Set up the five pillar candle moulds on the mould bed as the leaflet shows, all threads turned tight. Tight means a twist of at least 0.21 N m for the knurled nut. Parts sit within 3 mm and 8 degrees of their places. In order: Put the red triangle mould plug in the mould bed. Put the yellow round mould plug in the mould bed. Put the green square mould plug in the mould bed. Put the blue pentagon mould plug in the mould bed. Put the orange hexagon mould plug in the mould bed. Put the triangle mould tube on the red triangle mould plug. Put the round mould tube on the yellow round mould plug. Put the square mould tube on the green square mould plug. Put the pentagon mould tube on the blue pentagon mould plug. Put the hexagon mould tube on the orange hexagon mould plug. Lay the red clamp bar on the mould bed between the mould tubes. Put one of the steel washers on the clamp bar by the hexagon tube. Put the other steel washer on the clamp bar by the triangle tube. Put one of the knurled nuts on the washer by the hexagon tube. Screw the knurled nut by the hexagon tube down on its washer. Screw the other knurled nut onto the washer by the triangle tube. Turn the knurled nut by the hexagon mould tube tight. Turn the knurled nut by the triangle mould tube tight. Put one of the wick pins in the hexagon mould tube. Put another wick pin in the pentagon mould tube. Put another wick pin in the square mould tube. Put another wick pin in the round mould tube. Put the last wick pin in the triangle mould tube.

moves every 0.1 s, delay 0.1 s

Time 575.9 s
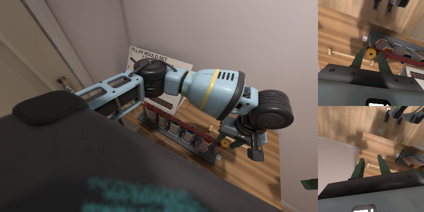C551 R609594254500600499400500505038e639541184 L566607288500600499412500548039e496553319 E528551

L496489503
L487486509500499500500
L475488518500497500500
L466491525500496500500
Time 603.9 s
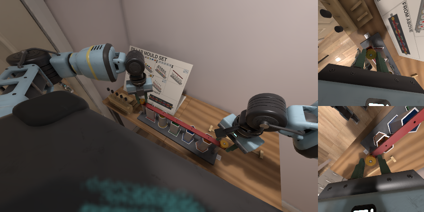C551 R566610288500600499437501578039e626543241 L480610344500600500600500499028e405550328 E528551

R499500500500447500500 L500500500500553500500
R500500500500446500500e500497500 L500500500500554500500e501497500
R500500500500446500500 L500500500500554500500
R500500500500446500500 L500500500500550500500
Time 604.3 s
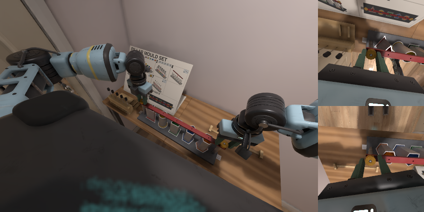C551 R566610288501600498400501507039e626542242 L481610344500600500567499426028e405550328 E528551

R500500500500446500500 L500500500500531500500
R500500500500451500500e500497501
R500500500500469500500
L500500500500500500500
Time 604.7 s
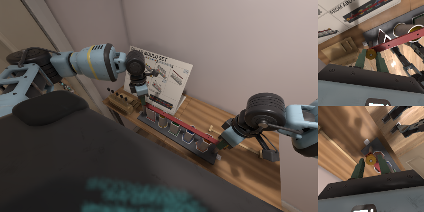C551 R566610288501600499422500437039e626542242 L480610344500600499535499406028e405550328 E528551

hold
R500500500500500500500
hold
R500500500500500500478 L500500500500500500510
hold
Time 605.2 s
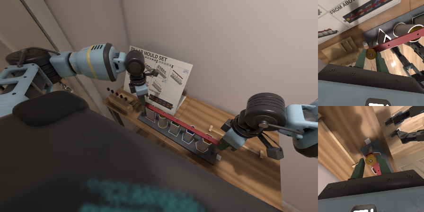C551 R566610288501600499425500434037e626542242 L480610344500600499535499406031e405550328 E528551

hold
hold
R500500500500504500500
R500500500500523500500
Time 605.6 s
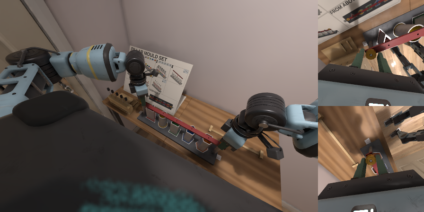C551 R566610288501600499424500435029e626542242 L480610344500600499535499406038e405550328 E528551

R500500500500543500500 L500500501500496500500
R500500499500552500500 L500500501500477500500e500497500
R500500499500553500500 L500500500500457500500
R499500499500554500500e500499500 L500500499500448500500
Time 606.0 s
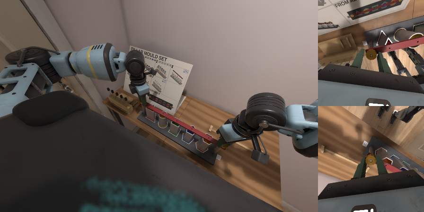C551 R566610288500600499400500502029e626543241 L480610344500600500565499424038e405549328 E528551

R499500499500554500500 L499501499500447500500
R499500499500554500500 L499500500500446500500
R498500499500554500500e500500500 L500500500500446500500e501499500
R498500500500554500500 L500500500500446500500
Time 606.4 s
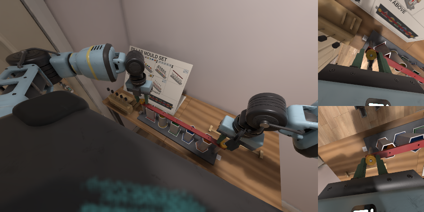C551 R567610288500600499434501575029e626543241 L480610344500600500600500495038e405550328 E528551

R498500500500553500500 L500499500500446500500
R498500500500553500500e500500501 L499500500499447500500
R498500500500554500500 L499500500499447500500e500499500
R498500501500554500500 L499501500500446500500
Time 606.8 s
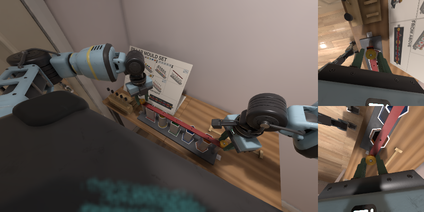C551 R567610288500600499510501599029e626543241 L480610344500600499571500570038e405550328 E528551

R498500501500553500500 L500500501500446500500
R498500501500553500500 L499501500499447501500
R498500502501554500500e500500501 L500500500500447501500e501499501
R498500502501554500500 L500500500500446500500
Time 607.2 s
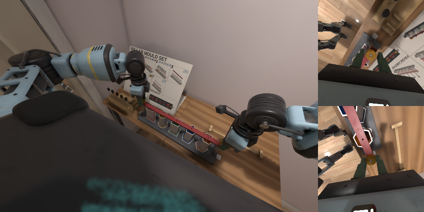C551 R567610288500600499580500560029e626544241 L480610344500600500497500600038e405551328 E528551

R498500502501554500500 L500500501500446500500
R499500502501554500500e499500501 L499500501500446500500
R499500502501554500500 L500500501500446500500
R499500502501554499500 L499500500500446500500e500499500
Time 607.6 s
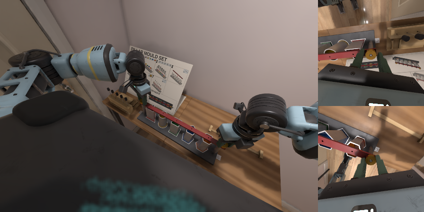C551 R566610287500600499598500483029e626544241 L480610344500600500425500566038e405552328 E528551

R499500502501554499500 L500501500500446500500
R500500502500553500500 L500500500500447500500
R500500502500553500500e499500501 L500500500500447500500
R500500502500554499500 L500500500500446500500
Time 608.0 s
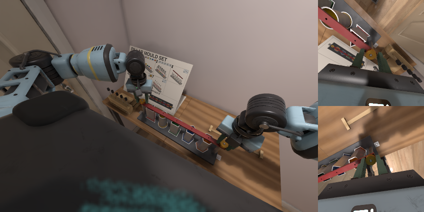C551 R566610288500600499555499416029e626545241 L480610344500600500400500490038e405552328 E528551

R500500502500554499500 L500500501500446500500e499499500
R501500501500554499500 L500501501500447500500
R501500501500550499500e500500500 L500500500500446500500
R501500501500531499500 L500500500500446500500
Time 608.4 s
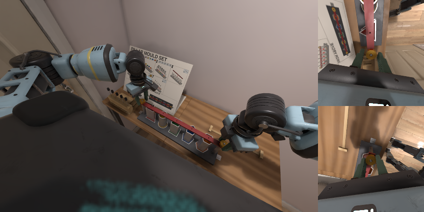C551 R566610288501600499478499403029e626546241 L480610344500600499440499420038e405552328 E528551

L500500500500450500500
L500501499500469500500
R501500500500500500500 L500500500
hold
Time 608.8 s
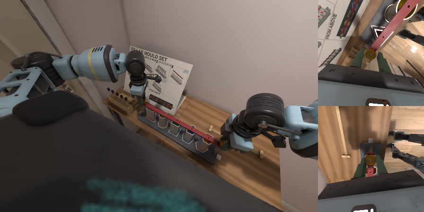C551 R566610288501600499468499405029e626546241 L480610344500600499484499401038e405553328 E528551

hold
R501500500500500500510 L500500500500500500478
hold
hold
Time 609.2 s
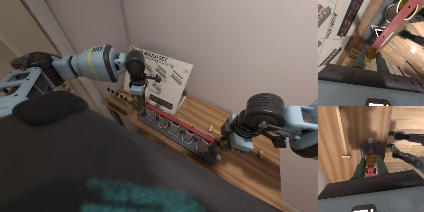C551 R566610288501600499468499405039e626546241 L480610344500600499484499401028e405553327 E528551

hold
L501500500500504500500
L501500500500523500500
R500500500500496500500 L501500500500543500500e501496501
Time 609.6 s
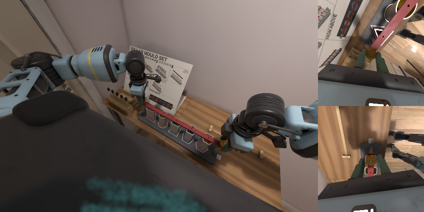C551 R566610288501600499468499405039e626546241 L480610344500600499469499405028e405553328 E528551

R500500500500477500500 L500500500500552500500
R500500500500457500500 L500500500500554500500
R500500500500448500500e499496501 L500500500500554500500
R500500500500446500500 L500500499500554500500
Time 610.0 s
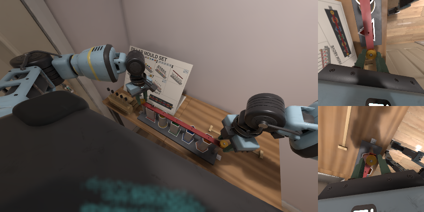C551 R566610288501600499522499402039e626545241 L480610344500600500410500456028e405552328 E528551

R499500500500446500500 L500500499500554500500e500497500
R499500500500446500500 L500500499500553500500
R500499500500446500500 L499500499500554500500
R500500500500446500500 L499500499500554500500
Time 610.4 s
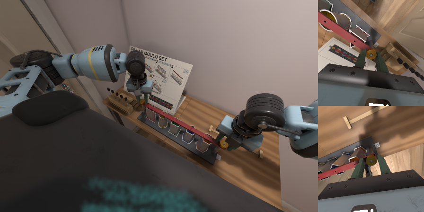C551 R566610288501600499587499451039e626545241 L481610344500600500407500536028e405552328 E528551

R500500500500447500500e501497499 L499500499500553500500e499497500
R499500500500446501500 L499500499500554500500
R499500500500446501500 L498500500500554500500
R500500500500447500500e501497499 L498500500499553500500
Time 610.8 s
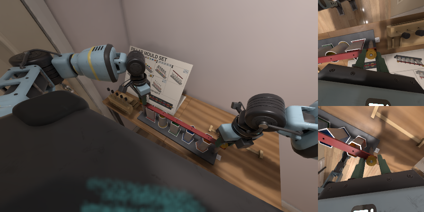C551 R566611288500600499595500530039e626545241 L481610344500600500463500593028e405552328 E528551

R500499500500447500500 L498500500500553500500
R499499500500446500500 L498500500500554500500e499496500
R499500500500446500500 L498500500500554500500
R500500499500446500500 L498500501500554500500
